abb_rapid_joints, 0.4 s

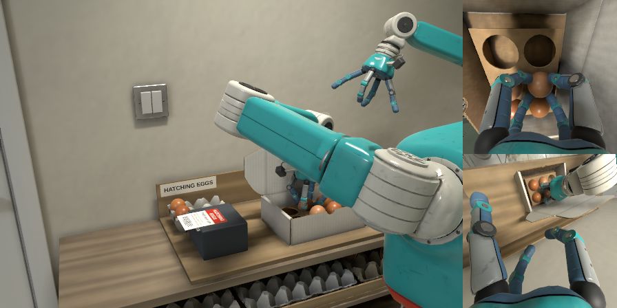R joints 96 57 -57 88 117 -85 35, 489 -130 1169, 6 49 -87, 91 33 25, 126, tips 0 -90 114, 20 0 123, 0 92 112, -20 0 123. L joints 102 36 -95 95 -83 68 115, 472 67 924, 12 -2 -99, 79 61 8, 33, tips 0 25 122, 24 0 122, 0 -21 121, -22 0 122. Torso joints 416. Camera -304 722 1387, 83 -46 -31, -49 -87 -3
T_ROB_R: MoveAbsJ [95.9,57.2,-56.7,87.7,117.1,-85.3,34.6], vmax, fine, tool0;
T_ROB_R: g_MoveTo 126.1;
T_ROB_R: Set_thumb [0.0,-90.4,113.5];
T_ROB_R: Set_index [19.6,0.0,123.0];
T_ROB_R: Set_middle [0.0,91.9,111.6];
T_ROB_R: Set_ring [-20.1,0.0,123.2];
T_ROB_L: MoveAbsJ [101.8,36.3,-95.1,95.1,-83.1,68.0,115.1], vmax, fine, tool0;
T_ROB_L: g_MoveTo 32.9;
T_ROB_L: Set_thumb [0.0,24.9,122.3];
T_ROB_L: Set_index [23.8,0.0,122.0];
T_ROB_L: Set_middle [0.0,-21.4,121.5];
T_ROB_L: Set_ring [-22.5,0.0,121.9];
Set_torso [416.1];

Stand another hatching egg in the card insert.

T_ROB_R: Set_thumb [0.0,-90.8,113.8];
T_ROB_R: Set_index [20.4,0.0,123.3];
T_ROB_R: Set_middle [0.0,91.7,111.7];
T_ROB_R: Set_ring [-20.2,0.0,123.2];
T_ROB_L: MoveAbsJ [101.8,36.3,-95.0,95.2,-83.1,68.1,115.1], vmax, fine, tool0;
T_ROB_L: g_MoveTo 38.5;
T_ROB_L: Set_thumb [0.0,28.8,122.6];
T_ROB_L: Set_index [27.2,0.0,122.4];
T_ROB_L: Set_middle [0.0,-24.7,121.7];
T_ROB_L: Set_ring [-25.9,0.0,122.2];
